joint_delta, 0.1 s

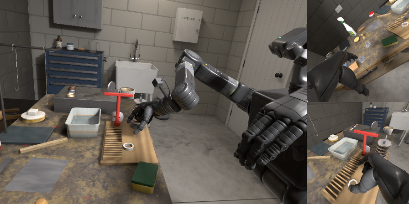R joints 125 20 -111 103 -115 96 -12, 591 -108 96, 59 14 -79, 25 -97 1, 49, tips 15 3 124, 14 90 125, 7 44 74, -10 40 66, -22 39 60. L joints -26 110 84 123 100 -95 53, 381 282 238, 0 0 -100, -100 0 0, 96, tips 15 12 123, 21 -106 124, 4 -106 125, -13 -107 122, -28 -104 102. Torso joints 178. Base. Camera 657 542 411, -19 -93 -32, -98 16 12

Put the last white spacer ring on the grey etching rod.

R457473486475480477505501t500500500i500499500m500500500r500500499l500500500 L500500500500501500501500 B500500500
